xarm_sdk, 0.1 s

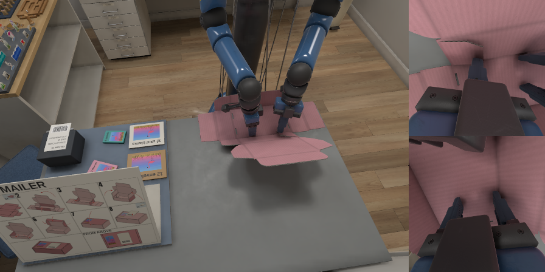R 393 -104 17, 0 17 -99, 100 -1 0, 62. L 432 7 33, 35 -13 -93, -35 -94 0, 0. Base. Camera 848 -333 761, -50 4 -86, 13 99 -2
right.set_servo_cartesian([392.9, -103.9, 16.8, 179.9, -9.8, 89.4])
right.set_gripper_position(560)
left.set_servo_cartesian([432.3, 6.6, 33.0, -179.7, -22.0, -20.3])
left.set_gripper_position(0)
base.move(0.0, 0.0, 0.0)

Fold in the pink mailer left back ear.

right.set_servo_cartesian([391.3, -105.3, 10.1, 180.0, -9.9, 89.9])
right.set_gripper_position(561)
left.set_servo_cartesian([414.4, -0.3, 49.7, -179.8, -21.9, -20.4])
base.move(0.1, 0.0, 0.0)
